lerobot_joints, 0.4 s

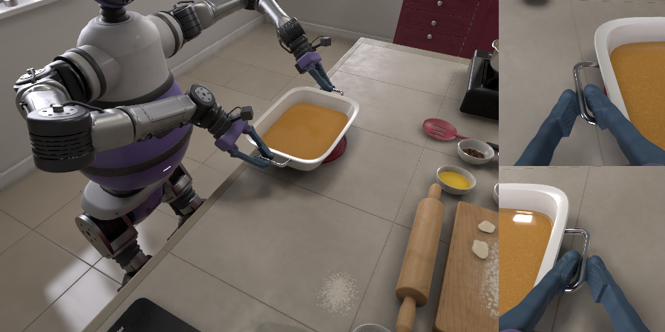R joints 106 30 -109 121 -139 66 -63, 528 -58 86, 76 21 -61, 0 -95 -33, 7. L joints 117 81 -121 124 -121 40 -114, 528 347 86, 76 -21 -61, 0 -95 32, 7. Torso joints 197. Camera 863 -691 675, -39 65 -65, 86 51 0
{"right_j1.pos": 106.1, "right_j2.pos": 30.2, "right_j3.pos": -108.7, "right_j4.pos": 121.1, "right_j5.pos": -138.5, "right_j6.pos": 66.4, "right_j7.pos": -63.3, "right_grip.pos": 7, "left_j1.pos": 117.5, "left_j2.pos": 81.5, "left_j3.pos": -121.2, "left_j4.pos": 123.5, "left_j5.pos": -121.3, "left_j6.pos": 39.8, "left_j7.pos": -113.5, "left_grip.pos": 7, "t1.pos": 197.1}

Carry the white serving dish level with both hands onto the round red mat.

{"right_j1.pos": 103.4, "right_j2.pos": 24.5, "right_j3.pos": -108.3, "right_j4.pos": 119.3, "right_j5.pos": -141.2, "right_j6.pos": 69.0, "right_j7.pos": -60.0, "right_grip.pos": 0, "left_j1.pos": 116.1, "left_j2.pos": 86.8, "left_j3.pos": -121.5, "left_j4.pos": 122.1, "left_j5.pos": -118.7, "left_j6.pos": 36.8, "left_j7.pos": -121.3, "left_grip.pos": 0, "t1.pos": 197.7}
